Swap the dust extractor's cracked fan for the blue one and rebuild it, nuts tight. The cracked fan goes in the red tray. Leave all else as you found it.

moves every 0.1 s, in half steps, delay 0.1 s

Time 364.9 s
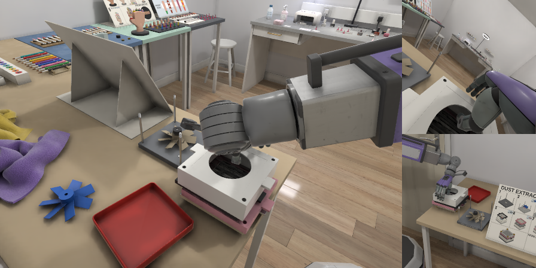C535 R529590365515596525554471579052t515513622i521580623m504580623r488580620l472582606e534542326

hold
R502498499499498503500l500499500
R501498497498494508500
R500496496491492512500
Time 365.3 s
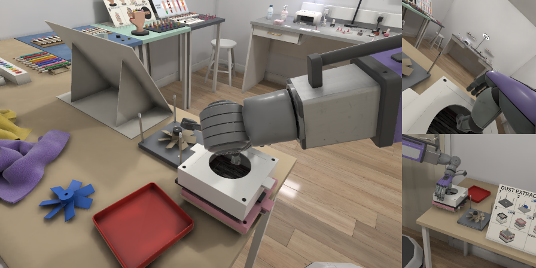C535 R529590365514596525554471579055t515512622i522582622m504582623r488583620l472584605e534542326

R501492497483496515500l500499501
R502490499479500515500
R501490502480500513500
R501486502485500509500l500502500
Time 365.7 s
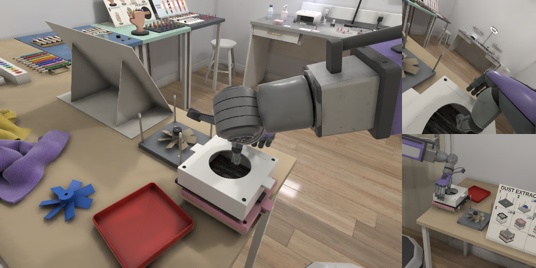C535 R528589364504599516554485583055t515512622i522582622m504582623r488583620l472583606e539537328

R501478502491500505500
R504472502
R503470501
R501470502
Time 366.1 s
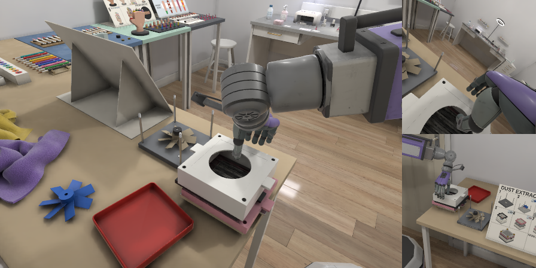C535 R528585364500600509554493584055t515512622i522582622m504582623r488583620l472584606e541531331

R501470502
R503476501
R503488501
hold
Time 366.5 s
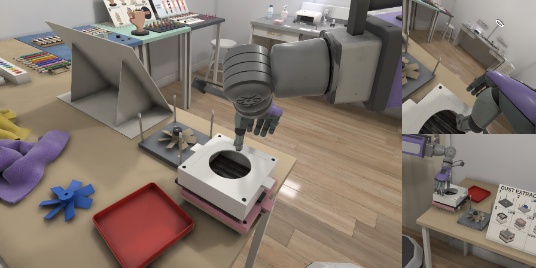C535 R528579364499600509554493584055t515512622i522582622m504582623r488583620l472584606e541526331

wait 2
Rt500497500i500504500m500502500r500499499
Rt500491501i501510499m501507501r500488498l501495501
Rt500484501i502517498m502515501r501468487l503476499
Rt500481500i502517497m502519500r502456471l507458486
